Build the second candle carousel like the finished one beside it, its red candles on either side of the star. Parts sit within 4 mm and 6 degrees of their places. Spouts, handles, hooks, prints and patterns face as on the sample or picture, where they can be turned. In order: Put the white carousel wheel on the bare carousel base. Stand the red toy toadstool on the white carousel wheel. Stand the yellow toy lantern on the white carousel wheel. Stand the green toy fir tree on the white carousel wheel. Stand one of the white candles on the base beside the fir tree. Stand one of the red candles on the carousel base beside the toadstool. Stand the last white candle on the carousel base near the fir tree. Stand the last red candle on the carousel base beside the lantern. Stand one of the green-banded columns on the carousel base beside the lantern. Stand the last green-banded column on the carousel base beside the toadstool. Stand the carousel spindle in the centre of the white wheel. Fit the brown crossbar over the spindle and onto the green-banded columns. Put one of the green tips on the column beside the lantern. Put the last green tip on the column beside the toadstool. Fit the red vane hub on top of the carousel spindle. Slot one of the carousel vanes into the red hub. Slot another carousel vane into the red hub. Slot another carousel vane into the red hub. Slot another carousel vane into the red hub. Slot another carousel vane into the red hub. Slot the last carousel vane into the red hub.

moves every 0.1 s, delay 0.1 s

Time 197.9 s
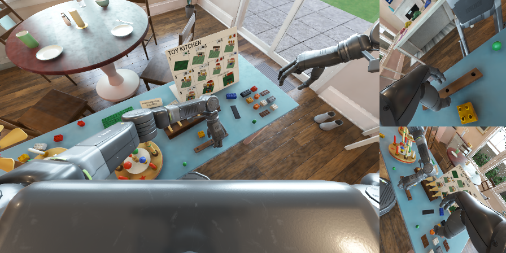C563 R594594340500600500409500541051t515514624i524579625m506580625r490540566l479539560e628574263 L529670313500600500450500587043t515482624i524424625m507424626r490460566l479461560e459598297 E500562

L500505500
Lt500496500i500505500m500506500
Lt500496500i500505500m500506500
L499499499t500496500i500505500m500506500
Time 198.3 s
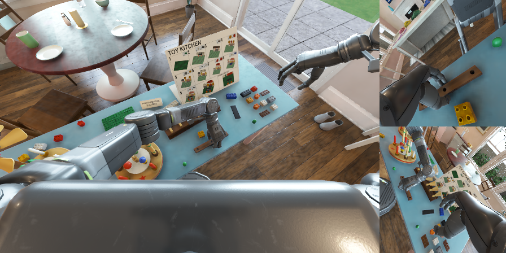C563 R594594340500600500409500541051t515514624i524579625m506580625r490540566l479539560e628574263 L529673313500600500450500587031t515476624i524429625m507430626r490460566l479461560e461599296 E500562

Lt500496500i500505500m500506500
Lt500501500i500505500m500501500
Lt500501500i500505500
Lt501495499i500501500m499503499
